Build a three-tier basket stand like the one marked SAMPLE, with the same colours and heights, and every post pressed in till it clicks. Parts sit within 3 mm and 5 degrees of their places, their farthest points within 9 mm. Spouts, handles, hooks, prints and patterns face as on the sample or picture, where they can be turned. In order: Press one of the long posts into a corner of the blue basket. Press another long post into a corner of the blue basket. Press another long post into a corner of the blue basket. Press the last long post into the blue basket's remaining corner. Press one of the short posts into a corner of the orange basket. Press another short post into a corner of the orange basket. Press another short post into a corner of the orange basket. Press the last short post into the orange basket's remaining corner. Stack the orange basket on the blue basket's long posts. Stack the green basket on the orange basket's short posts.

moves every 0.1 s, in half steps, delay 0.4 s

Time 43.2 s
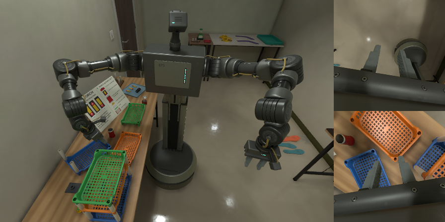C540 R414685398525594523567500425036e375596435 L593656340501600500404501529036e619572394

R544512499498534499500
R534510500500526500500
R523506501501516498500
R511502499500508500500
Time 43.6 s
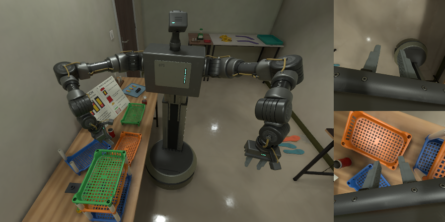C540 R424688398531594515543500410036e373601438 L593656340501600500404501529036e619572394

hold
hold
hold
B498500498
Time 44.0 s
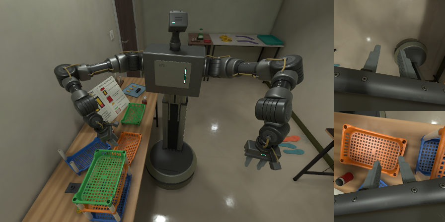C540 R430689398533594509528500404036e372604438 L593656340501600500404501529036e619572394

B491500491
B481500481
B471501470
R496496511 L497492510 B463501461
